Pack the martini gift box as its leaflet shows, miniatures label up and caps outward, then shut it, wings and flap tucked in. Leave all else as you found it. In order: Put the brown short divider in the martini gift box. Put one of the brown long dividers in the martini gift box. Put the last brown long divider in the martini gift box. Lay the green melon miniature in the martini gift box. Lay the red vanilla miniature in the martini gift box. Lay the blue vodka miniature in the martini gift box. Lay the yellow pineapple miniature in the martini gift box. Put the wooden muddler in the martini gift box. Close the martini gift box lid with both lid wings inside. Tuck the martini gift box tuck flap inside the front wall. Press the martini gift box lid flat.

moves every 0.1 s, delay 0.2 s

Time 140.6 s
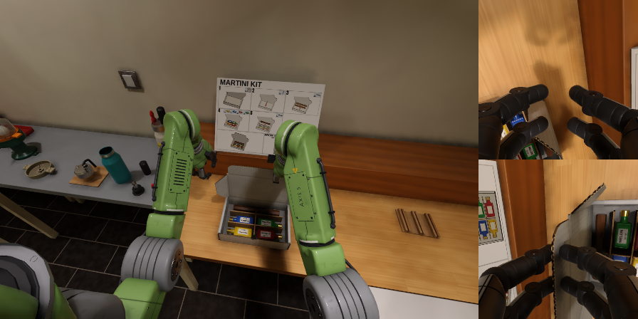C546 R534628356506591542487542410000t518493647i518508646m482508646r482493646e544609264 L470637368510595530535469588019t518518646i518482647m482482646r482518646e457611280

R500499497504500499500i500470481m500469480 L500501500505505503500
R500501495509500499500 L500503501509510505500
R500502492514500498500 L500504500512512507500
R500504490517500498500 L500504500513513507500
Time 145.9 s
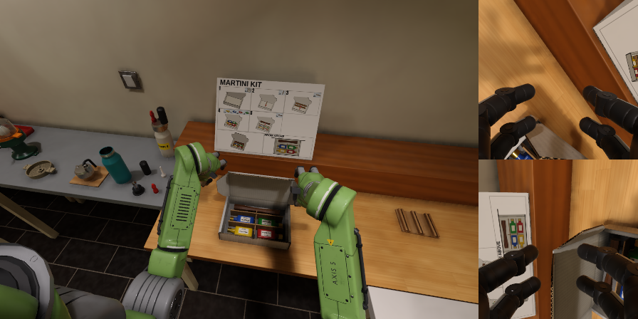C546 R550627342508571570496570429041t518472647i518529646m482528647r482472647e551625235 L475644371508582557569454556046t518531647i518469647m482469647r482531647e457624266

R516503508494486488500
R516504507494486489500
R516504507494486489500
R516504508494486489500
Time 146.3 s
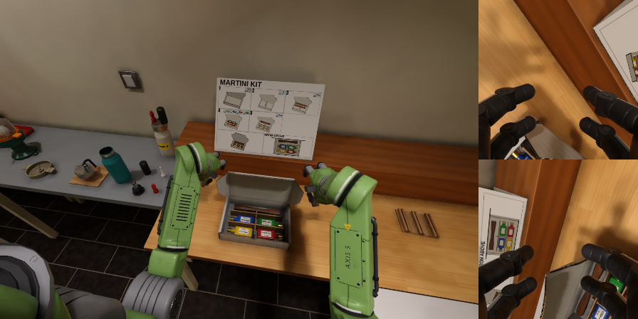C546 R559628345507576564521562424045t518469647i518531646m482531646r482469647e552622240 L475644371508582557569454556046t518531647i518469647m482469647r482531647e457624266

R516506509494486489500
R512513515496489491500
R507522522497493494500
R498526524499497497500
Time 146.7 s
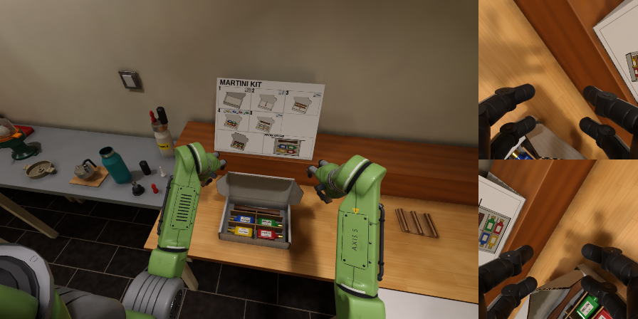C546 R566631349507581558546549426046t518469647i518531646m482531646r482469647e553619246 L475644371508582557569454556046t518531647i518469647m482469647r482531647e457624266

R489524521500499499500
R484517514
R484510507
R489504502
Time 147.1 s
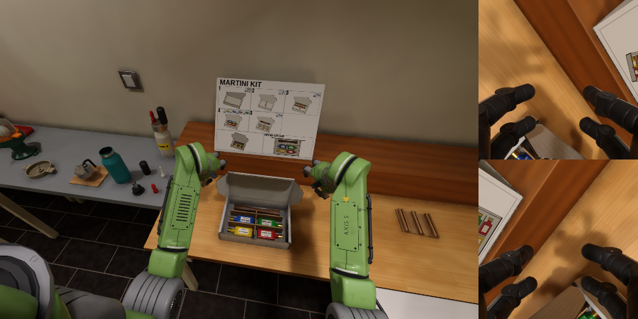C546 R566641358507582556553544428046t518469647i518531646m482531646r482469647e553620253 L475644370508582557569454556046t518531647i518469647m482469647r482531647e457624266

R496500499501500500500
R499499499
hold
hold
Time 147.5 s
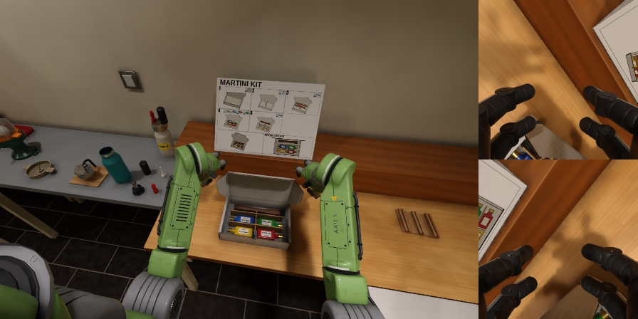C546 R561644360508582556553544428046t518469647i518531646m482531646r482469647e553621254 L475644370508582557569454556046t518531647i518469647m482469647r482531647e457624266

hold
hold
R499500499
hold
hold
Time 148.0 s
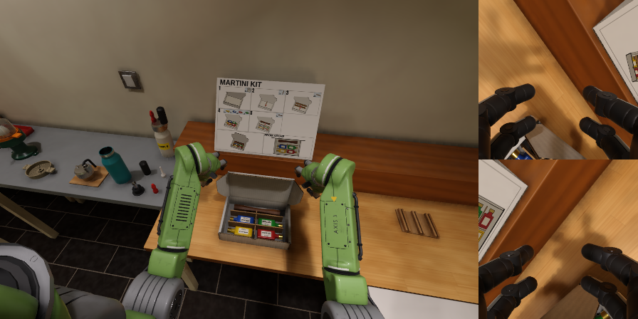C546 R561644361508582557553545428046t518469647i518531646m482531646r482469647e552621253 L475644370508582557569454556046t518531647i518469647m482469647r482531647e457624266

hold
R494499497500499499500 L506500497500501501500
R488499495 L513500496501502502500
R483500492500498499500 L518500494501504503500
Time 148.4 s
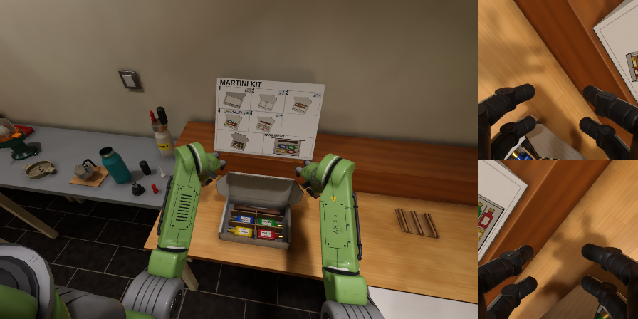C546 R561644361508582557553545428046t518469647i518531646m482531646r482469647e552621254 L475644370508582557569454556046t518531647i518469647m482469647r482531647e457624266

R481501490500498498500 L520501491500504503500
R482501488500497498500 L518501487500504502500
R484502487500497498500 L514502484501503502500
R484503488499497498500 L513503484501503502500
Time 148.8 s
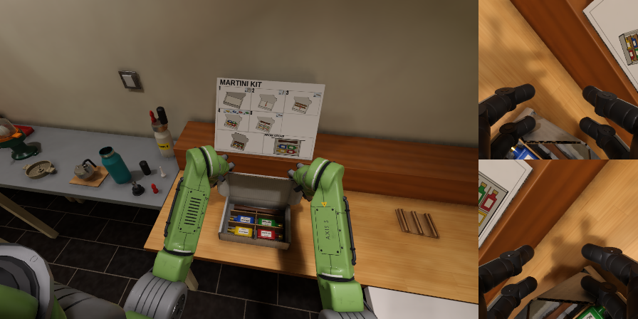C546 R554644357508582557557543430046t518469647i518531646m482531646r482469647e551622251 L483644368508582557574457552046t518531647i518469647m482468647r482531647e459624265

R483503489m500499500 L513503484500503502500
R484505488500497498500m500498500 L512504483500503501500m500503500
R486508485500496498500m500496500 L510507482500503501500
R489512481499496498500 L506511479500504503500m500505500
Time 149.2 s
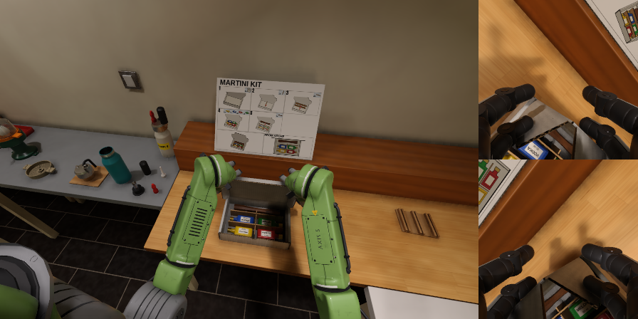C546 R547646353508582557560541432046t518469647i518531646m482534647r482469647e550623247 L488645362508582557578459548046t518531647i518469647m482466647r482531647e459625260

R492516478499496497500m500495500 L502515477500504503500m500506499
R495519478500497498500 L499519477500503502500m500506499
R496521479m500495499 L498521479m500506499
R498523482500501501500 L497522482500499499500m500506499
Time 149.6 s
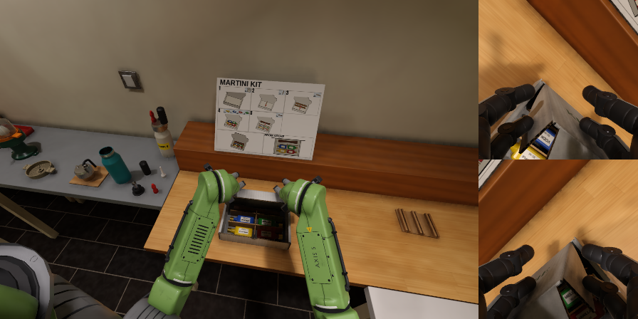C546 R544651345509582557566538435046t518469647i518531646m482533647r482468647e550625239 L490651353508582557582462544046t518531646i518469647m482467647r482531647e457627253

R500524485500503502500m500494499r500502500 L496523485500497497500
R501524488500505504500 L495524488499495496500m500506499
R502522489500506505500 L495523491499494496500
R503518492500505504500r500503499 L496518493499495496500
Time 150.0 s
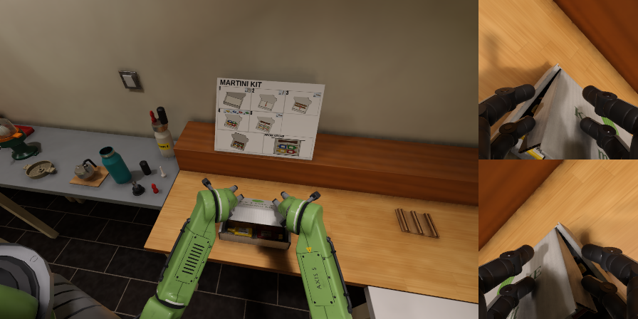C546 R543660339508582557564539434046t518469647i518531646m482531647r482467647e551628231 L488660347508582557580460545046t518531647i518469647m482469646r482532647e453630245

R502514494500504502500r500504499 L496512494500496497500
R502508497 L489503493m500504500r500498500
R503503498500501500500r500505500 L483493490500498499500
R504501498r500506500 L481482480498494496500r500497500
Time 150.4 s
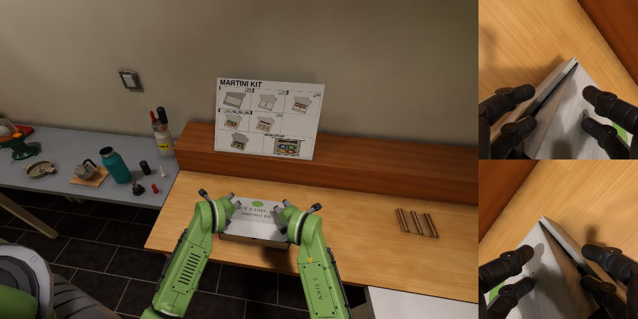C546 R544667336508582557558543430046t518469647i518531646m482531647r482466646e552630226 L486667344508582557575457551046t518531647i518469647m482470646r482533647e451632240

R505500498500500500500m500496499 L483475471497488493500m500498500
R505500498r500508499e500499499 L491474466496485491500m500496500r500500499e491497480
R504500498r500508499e500496499 L502477466496485490500r500501500e490501487
Rm500499500r500508499 L520484471496485490500e490502500
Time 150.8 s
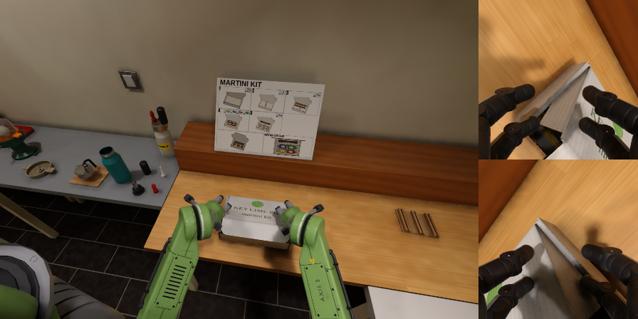C546 R546667336508582557557543430046t518469647i518531646m482529646r482466647e552630226 L479659335508583556565453560046t518531646i518469647m482473646r482530647e449630232

Rm500503501r500509499 L535491477496484491500e493501513
L543495484496484491500
L546497489496485491500
Rr500509498 L547501496495485491500
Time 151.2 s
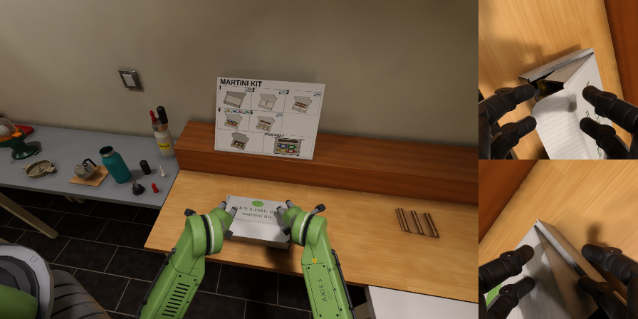C546 R546666336508582557557543430046t518469647i518531646m482529646r482467647e552629225 L489653324507584554543449575046t518531646i518469647m482469646r482531647e445630231

L545504502496485491500
Rr500509498 L535506506497488492500
Rr500509498 L522507506498492494500
Rr500509498 L509505504
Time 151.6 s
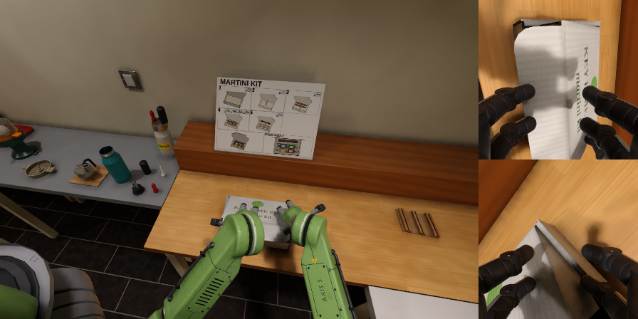C546 R546666336508582557557543430046t518469647i518531646m482530647r482468647e552629225 L507654323506586551518449584046t518531646i518469647m482469646r482531647e451631242

L502501501
Rr500509499
L500499499500500500500
hold
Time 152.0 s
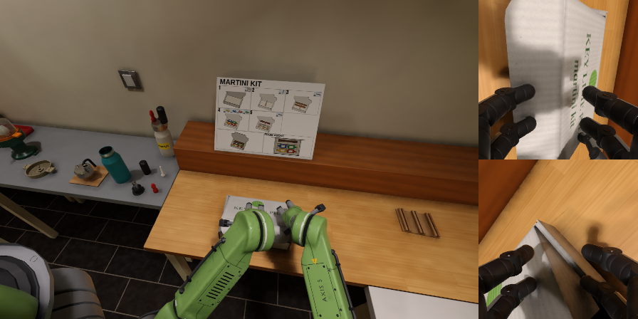C546 R546666336508582557557543430046t518469647i518531646m482530647r482470646e552629225 L511655324507586550512450586046t518531646i518469647m482469646r482531647e455632246

Rr500507499
Rt500498500i500502500m500503500r500505499 L500500499
Rt500492500i500508500m500509500r500498500 L500503499
R501500500t500487500i500513500m500514500r500490500 L500505499
R504494504t500483500i500517500m500517500r500481500 L500506499
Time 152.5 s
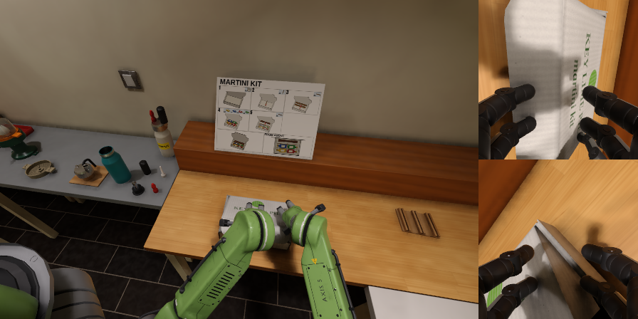C546 R546666336508582557557543430046t518469647i518531646m482530647r482470646e552629225 L511655324507587550512450586046t518531646i518469647m482469646r482531647e455632246

R506486510499498499500t500482500i500519500m500518500r500474500 L499506499
R507481518496492496500t500482500i500519500m500519500r500476500 L499504500
R506482525493487494500t500485500i500516500m500516500r500482500
R500491531492484494500 Li500498500
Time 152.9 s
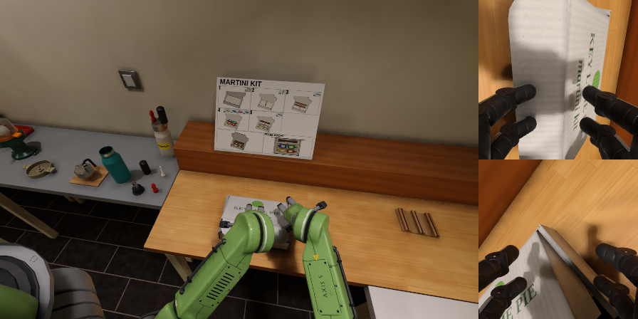C546 R547665337508582557557543430075t518454647i518545647m482545647r482458647e551628228 L511657324507587550512450586045t518531646i518470646m482470646r482531647e454633246

R495502534492483494500m500505499
R491508534492483494500
R489509534492482495500 Li500498500
R487511533493482495500
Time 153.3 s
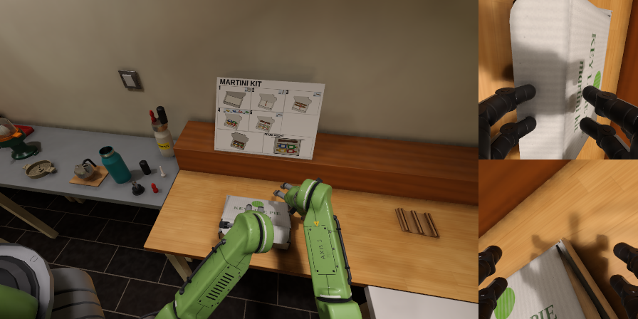C546 R548661350504588548575529441111t518436647i518563647m482563647r482436647e550624245 L511658324507587550512450586045t518531646i518470646m482469646r482531647e454633246

R485513530494482496500
R481517523494482496500 L500500499m500500501
R477520517494482497500
R476524511494482497500 Li500500501
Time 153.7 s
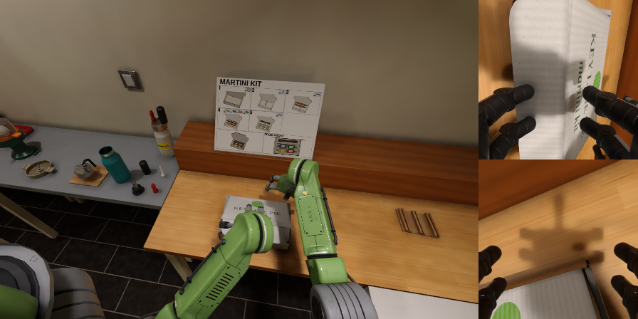C546 R543666363499592538590518460111t518436647i518563647m482564646r482436647e549620263 L511658324507587550512450586047t518531646i518468646m482469646r482531647e454633245

R477525507495482498500 Li500501500
R483524501497488499500 L500503500m500499500
R491520497499494500500 L500507501
R496512495 L500510503
